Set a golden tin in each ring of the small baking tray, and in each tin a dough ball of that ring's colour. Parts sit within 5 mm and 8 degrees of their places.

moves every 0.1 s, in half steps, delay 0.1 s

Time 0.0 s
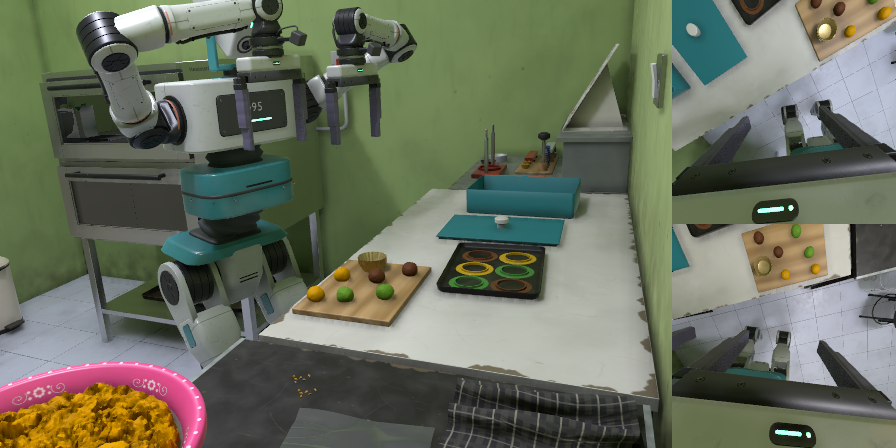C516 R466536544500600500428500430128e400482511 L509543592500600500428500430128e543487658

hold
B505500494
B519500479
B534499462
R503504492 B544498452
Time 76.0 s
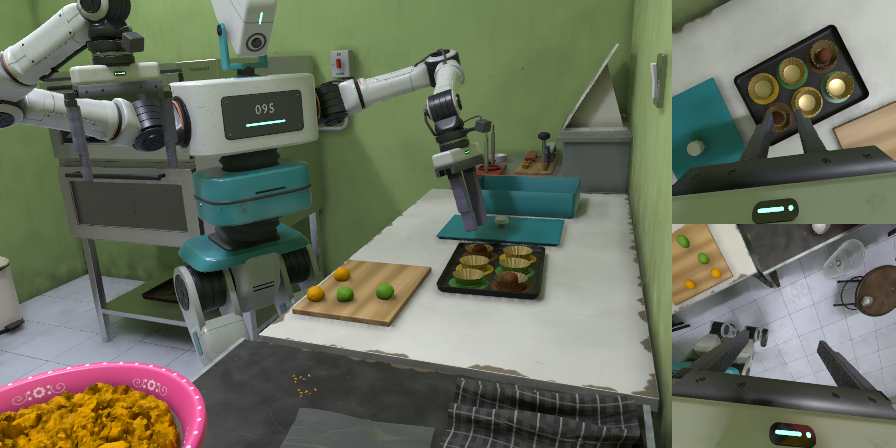C516 R412536484500600500417500444128e348502505 L569586541522596481435500424041e569504626

L421486426e474480409
L420496424e470486409
L421500426e464490409
L421500426
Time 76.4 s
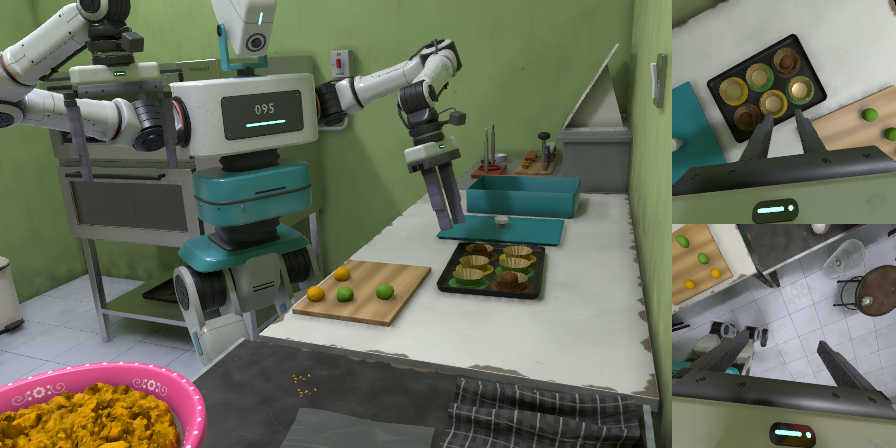C516 R412536484500600500417500444128e348502505 L552581526522596481435500424041e563500607

L420500424
L420502424
L421504426
L421508426
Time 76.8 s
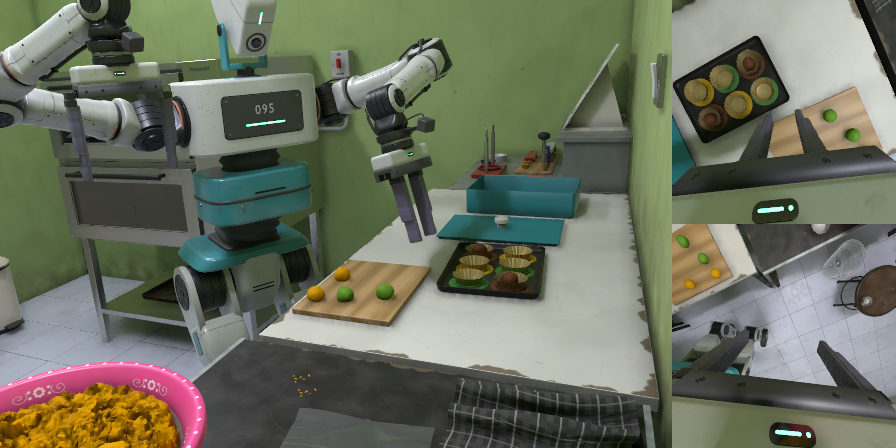C516 R412536484500600500417500444128e348502505 L535581509522596482435501424041e552500587

L427520430
L437534439
L461544462
L485544484e484520483
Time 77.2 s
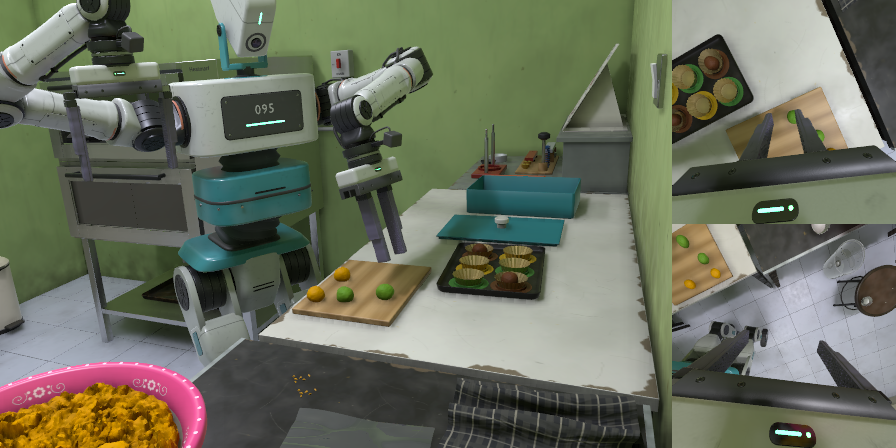C516 R412536484500600500417500444128e348502505 L519586495522596482435501424041e539505571

L499528496e496508495
hold
L500502500
hold
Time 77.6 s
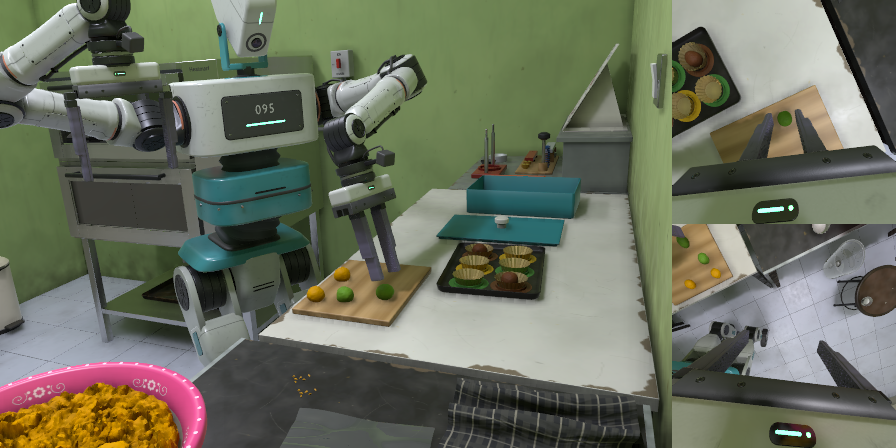C516 R412536484500600500417500444128e348502505 L517592492522596481435500424041e536507569

L501502502
L501516502
L502532499
L502534499
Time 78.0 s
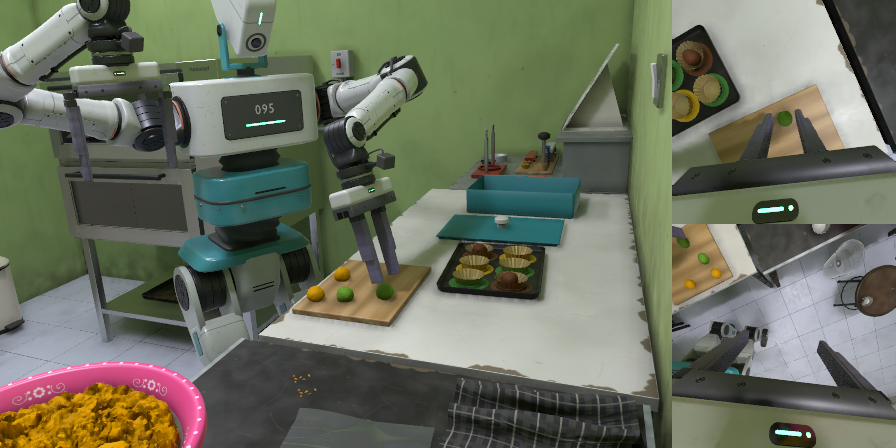C516 R412536484500600500417500444128e348502505 L517594493522596481435500424041e536508569

L500526500
hold
L500504500
hold
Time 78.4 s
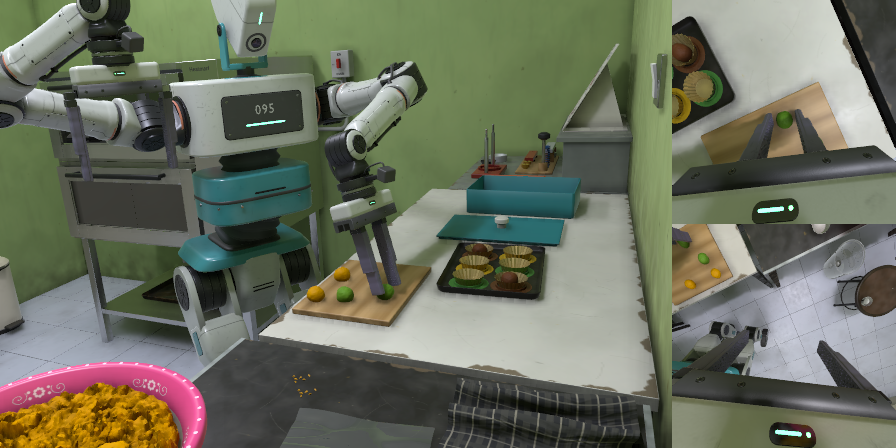C516 R412536484500600500417500444128e348502505 L517599493522596481435500424041e536511568

hold
L500500500500500500497
L500500500500500500496
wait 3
L500500500500500500497
hold
